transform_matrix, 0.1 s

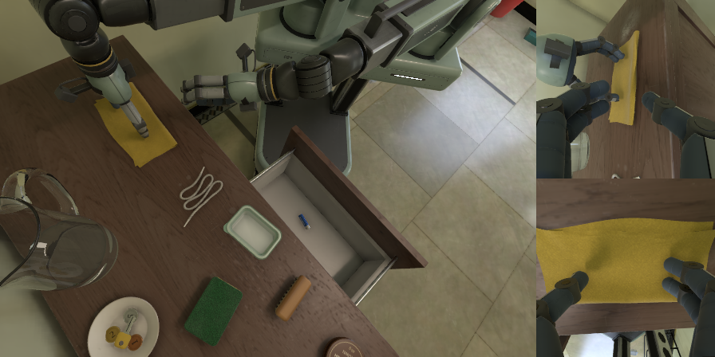R 415 -550 253, -1 -1 -100, -72 -69 1, 79, tips 0 -49 145, 12 47 147, -12 47 146. L 385 -409 308, -1 -90 -44, -41 41 -82, 34, tips 0 26 146, 12 -25 147, -12 -25 146. Camera 726 -295 759, -37 10 -92, -7 99 14
right matrix: 0.693 -0.721 -0.006 0.415 -0.721 -0.693 -0.008 -0.550 0.001 0.010 -1.000 0.253; gripper: 0.079; thumb: 0.000 -0.049 0.145; index: 0.012 0.047 0.147; middle: -0.012 0.047 0.146
left matrix: -0.913 -0.407 -0.008 0.385 -0.173 0.407 -0.897 -0.409 0.369 -0.818 -0.442 0.308; gripper: 0.034; thumb: 0.000 0.026 0.146; index: 0.012 -0.025 0.147; middle: -0.012 -0.025 0.146

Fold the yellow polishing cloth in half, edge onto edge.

right matrix: 0.694 -0.720 -0.006 0.416 -0.720 -0.694 -0.007 -0.550 0.001 0.009 -1.000 0.249; index: 0.012 0.048 0.147; middle: -0.012 0.048 0.146
left matrix: -0.913 -0.407 -0.008 0.385 -0.173 0.406 -0.897 -0.409 0.369 -0.818 -0.442 0.308
